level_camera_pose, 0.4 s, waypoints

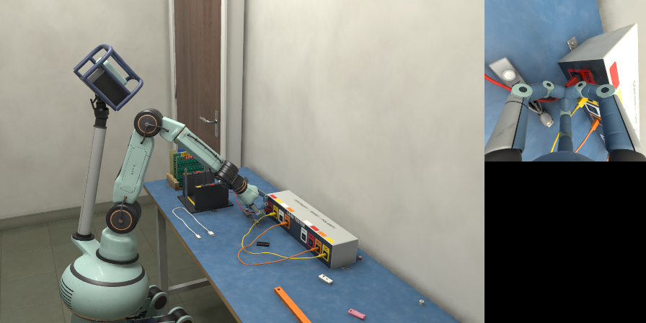R 104 828 1703, 60 75 27, 73 -38 -57, 0, tips 0 -8 133, 5 3 131, -8 5 133. Base. Camera 1669, 1 34 94, 100 -2 0
R526707676560575527573462443000t500500500i500500500m500500500 B500500500

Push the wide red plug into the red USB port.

R530707678560575527573462443022t500523478i474485469m527483465
